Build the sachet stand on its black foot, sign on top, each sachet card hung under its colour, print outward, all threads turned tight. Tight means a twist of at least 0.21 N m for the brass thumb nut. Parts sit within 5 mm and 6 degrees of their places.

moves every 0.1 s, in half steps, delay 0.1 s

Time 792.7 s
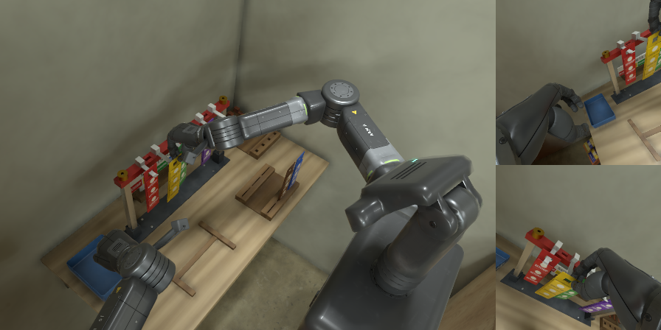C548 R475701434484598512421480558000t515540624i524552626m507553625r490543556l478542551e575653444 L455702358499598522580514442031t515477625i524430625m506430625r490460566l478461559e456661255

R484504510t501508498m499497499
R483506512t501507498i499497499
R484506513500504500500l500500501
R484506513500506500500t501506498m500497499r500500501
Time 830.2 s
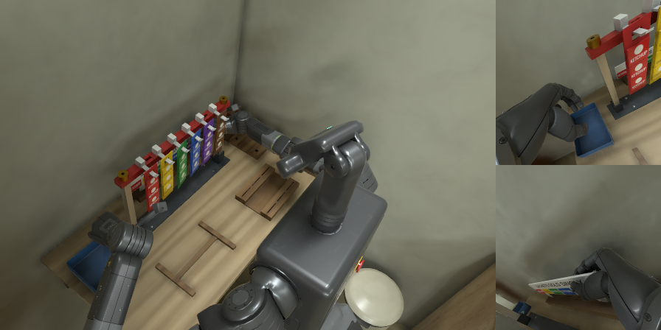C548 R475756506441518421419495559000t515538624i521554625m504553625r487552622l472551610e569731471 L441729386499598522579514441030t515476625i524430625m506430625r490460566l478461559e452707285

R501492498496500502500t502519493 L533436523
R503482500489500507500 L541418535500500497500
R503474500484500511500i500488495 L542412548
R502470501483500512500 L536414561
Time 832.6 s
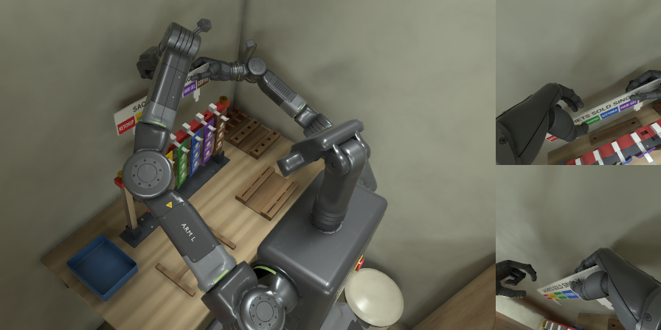C548 R478680497440499420420496560000t516538624i521554626m504552625r488550622l473550609e589714484 L462664468508598520580505441030t515476625i524430625m506430625r490460566l478461559e469652373

R502474451
R502484474
Rt499519492m500497499
hold
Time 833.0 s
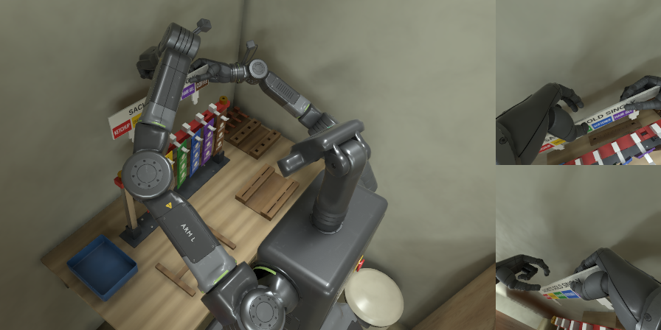C548 R478677491440499420420496560000t516538624i521554626m504552625r488550622l473550609e591713484 L462664469508598520580506441030t515476625i524430625m506430625r490460566l478461559e469653373

L501498496
hold
hold
R499496494
L501496496
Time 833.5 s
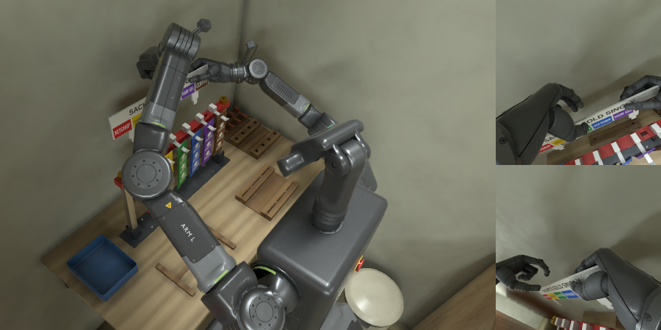C548 R478677491440499420420496560000t515538624i521554626m504552625r488550622l473550609e591713484 L462664468508598520580506441030t515476625i524430625m506430625r490460566l478461559e469653373

hold
hold
L498506499492500497500
L496516502488502493500e524492521
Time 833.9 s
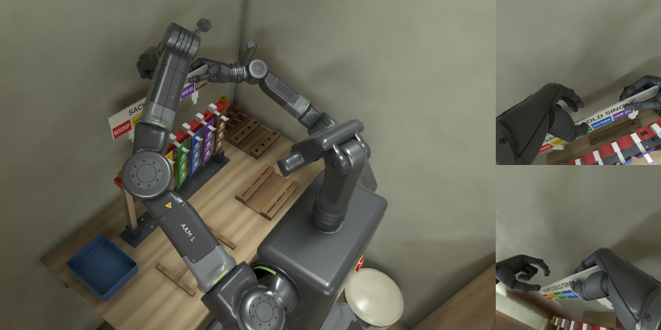C548 R478677491440499420420496560000t515538624i521554626m504552625r488550622l473550609e591713484 L462664468508598520580505441030t515476625i524430625m506430625r490460566l478461559e469652373

L496526505486502492500e525492520
L496530502491502495500e511498511
L500532497494500498500e501498498
L501532493e491498488
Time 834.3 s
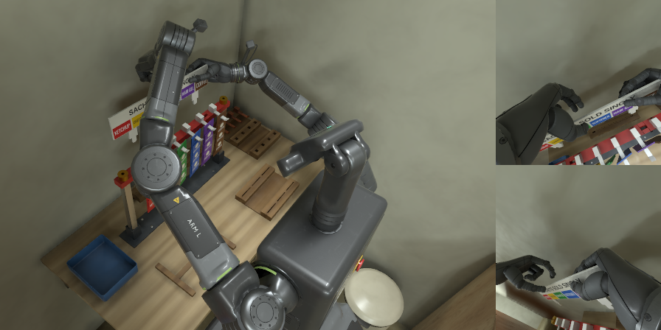C548 R478677491440499420420496560000t515538624i521554626m504552625r488550622l473550609e591713484 L462670470512599511580497440030t515476625i524430625m506430625r490460566l478461559e472652375

L501518493500500500500
hold
L501498496
hold
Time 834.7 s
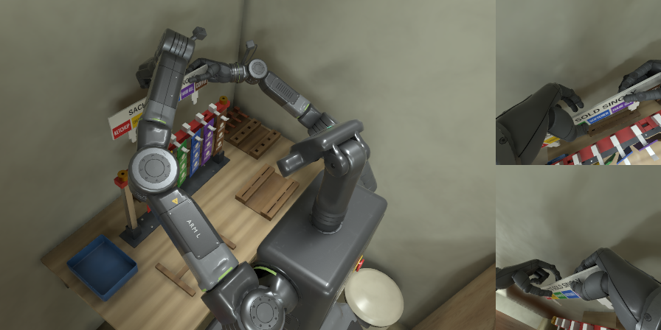C548 R478677490440499420420496560000t515538624i521554626m504552625r488550622l473550609e591713484 L462673469513599510580496440030t515476625i524430625m506430625r490460566l478461559e471651374

hold
Lt500494500i500505500m501505500
hold
Lt500494500i500505500m500505500
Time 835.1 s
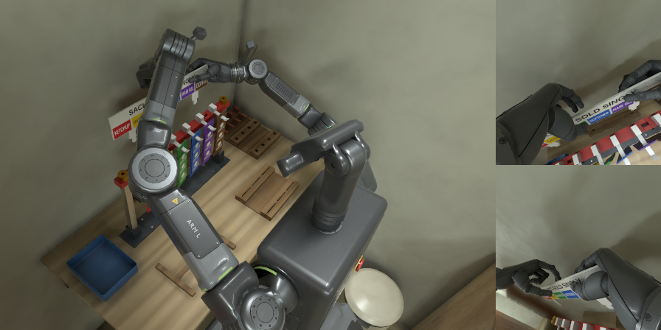C548 R478677491440499420420496560000t515538624i521554626m504552625r488550622l473550609e591713484 L462673469513599510580496440023t515472625i524434626m507434625r490460566l478461559e471651373

Lt500495500i500505500m500505500
Lt500495500i500505500m500505500
Lt500495500i500505500m500505500
Lt500495500i500506500m500505500
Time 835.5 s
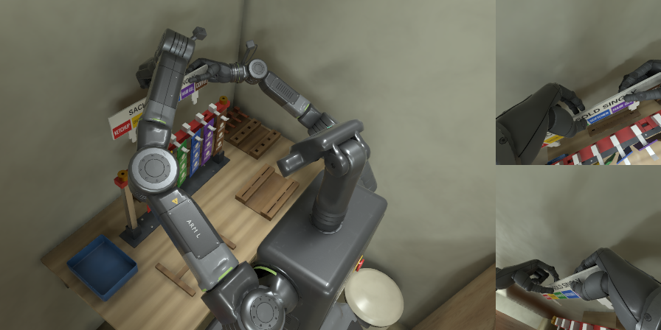C548 R478677491440499420420496560000t515538624i521554626m504552625r488550622l473550609e591713484 L462673469513599510580496440011t515466625i524440626m507440625r490460566l478461559e471651373

Lt500495500i500506500m500505500
Lt500495500i500506500m500505500
Lt500494500i500506500m500505500
Lt500499500i500501500m500506500
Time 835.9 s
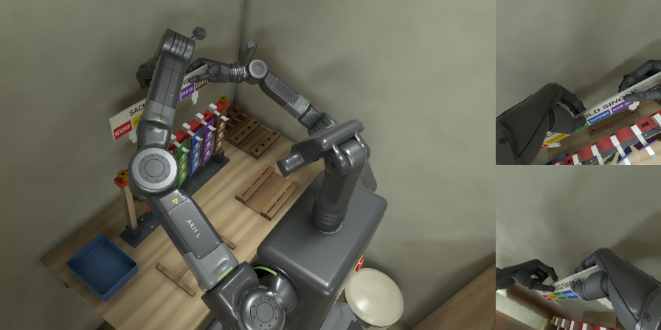C548 R478677491440499420420496560000t515538624i521554626m504552625r488550622l473550609e591713484 L462673469513599510580496440002t515462625i524445626m507445626r490460566l478461559e471651373

Lt500491497i499504498m500503498
Lt501484494i498507497m499505497r500500498l501499498
Lt502478491i498509496m499506495r500500497
Rt498519492r500498499 Lt502481492m499508495l501500497
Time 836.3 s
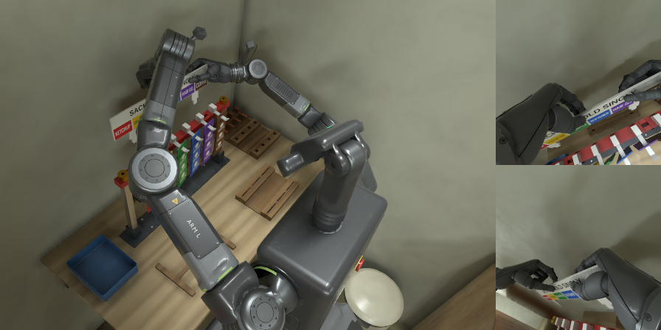C548 R478677491440499420420496560000t515538624i521554626m504552625r488550622l473550609e591713484 L462673469513599510580496440000t515460625i524445626m506445626r490460564l479460558e471651373

Lt502481493i498511496m499509496r500500497l500500498
Lm499509496r500500497l500500498
Rt499514494i499491496m500498499 Lr500500497l500500498
Rt500505499i500497499m500499500r500499500
Rt500499500i500501500m500501500r500501500l500501500 Lr500499497l500499498
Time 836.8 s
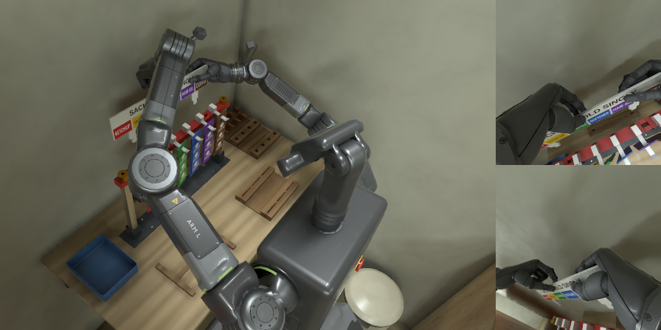C548 R478677491440499420420496560000t515538624i521554625m504552625r487550622l473550609e591713484 L462673469513599510580496440000t515461625i525446626m506446625r490460560l479460555e471651373

Rt500499500i500501500r500502500l500502500
Rt500499500i500502500m500502500r500503500l500503500 Lr500499497l500499498
Rt500499500i500503500m500503500r500503500l500503500
Rt500495500i500507500m500508500r500507500l500506500 Lr500499498l500499498
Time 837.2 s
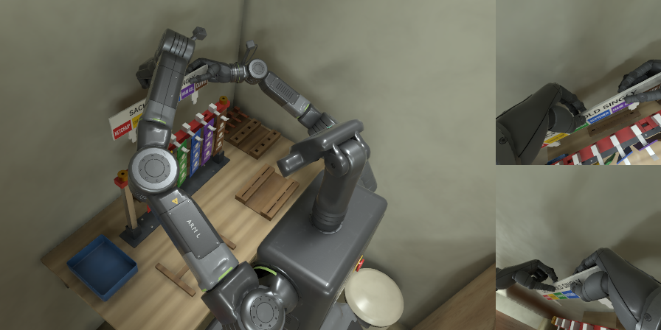C548 R478677491440498420420496560005t515535625i521556626m504554625r487553622l473552609e591713484 L462673469513599510580496440000t515461625i525446626m506446625r490459557l478459552e471651373

Rt500490500i500511500m500512500r500513500l499515500
Ri500509500r500511500
Rt500495500i500505500r500509500l500510500 Lr499498499
Rt500499500l500505500
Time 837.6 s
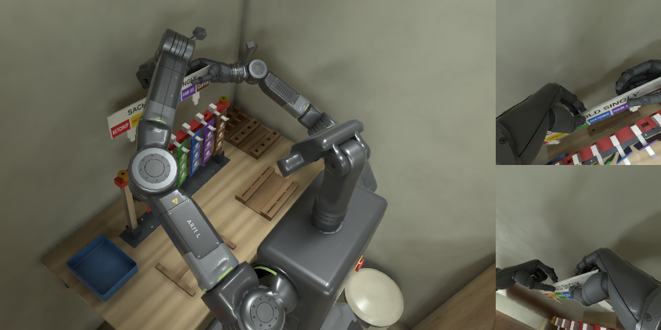C548 R478677491440498420420496560025t515526625i521566626m504566625r487565622l472567609e591713484 L462673469513599510580496440000t515461625i525446626m506445625r490458556l478458551e471651373

Rt500501500
R503496500
R515494517
R529492535
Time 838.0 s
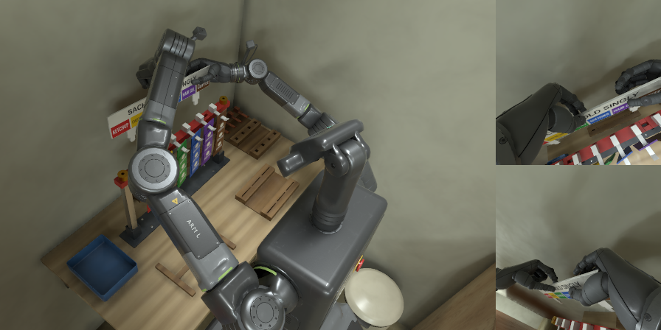C548 R479677492440498420420496560024t515527625i521566626m504566625r487567622l472569609e591713484 L462673469513599510580496440000t515461625i525446626m506445625r490457556l478458551e471651373

R539490548
R541490552e511486506
R541490555e508484506
R542490553e506486505
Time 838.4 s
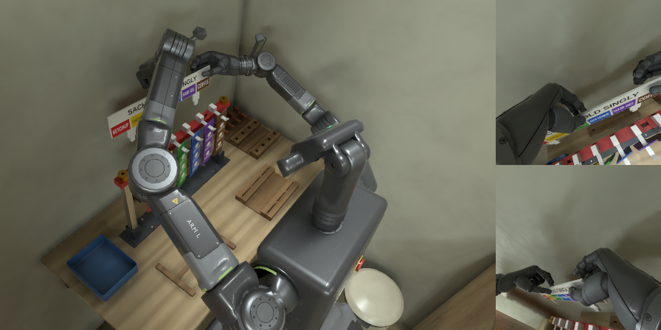C548 R487676503440499420420496560024t515527625i521566626m504566625r487567622l472569609e594711485 L462673469512599510580496440000t515461625i525446626m506445625r490457556l478458551e471651373

R547488544e512488504
R553484533e520488503 L502498494
R556482516e534488501 L517500485504500501500e488494483
R556482503 L532504472509498505500t503480493i496510496e473490466
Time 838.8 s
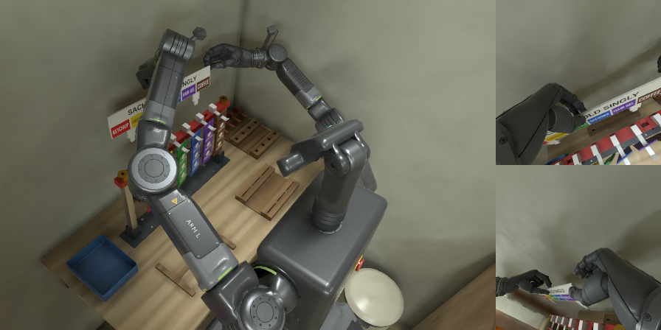C548 R497673510440498420420496560024t515527625i521566626m504566625r487567622l472569609e598709485 L463673468512599511580497440000t515461625i525446626m506445625r490457556l478458551e469651372

R535488494 L544508463511498506500
L543512460512498504500
L535520469510500503500
R498498499 L524526478506500502500
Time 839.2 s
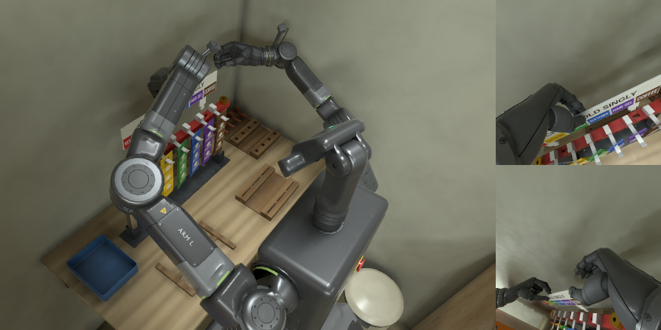C548 R502672510440499420420496560024t515527625i521566626m504566625r487567622l472569609e602708485 L471676462509598519581505441000t515460625i523446626m506446625r490457556l478458551e462651364

L514518488
hold
hold
hold
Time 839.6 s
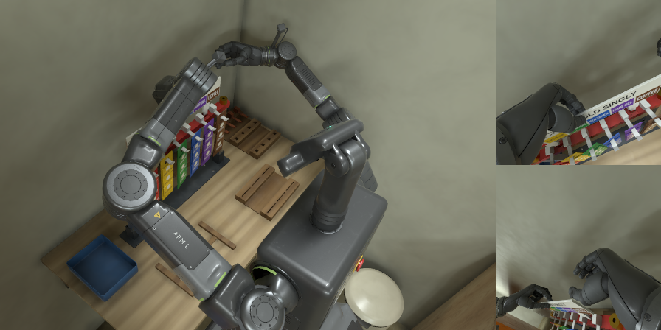C548 R502672510440498420420496560024t515527625i521566626m504566625r487567622l472569609e602708485 L472679461508598520581505441000t515460625i523446626m506445625r490457556l478458551e461652363

hold
hold
L500498497
L498498499
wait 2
